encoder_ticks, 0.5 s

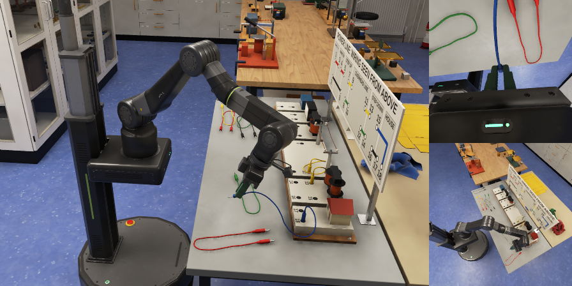R joints 35 56 50 -10 95 -29, 477 -422 124, -40 6 -92, -10 -99 -3, 11. Torso joints 425. Base. Camera 460 -1435 854, -6 87 -49, 100 7 2
2449,2684,2622,1930,3129,1719,11,425,0,0,2048

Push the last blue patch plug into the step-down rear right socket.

2417,2576,2699,2123,2842,1640,0,425,0,0,2048
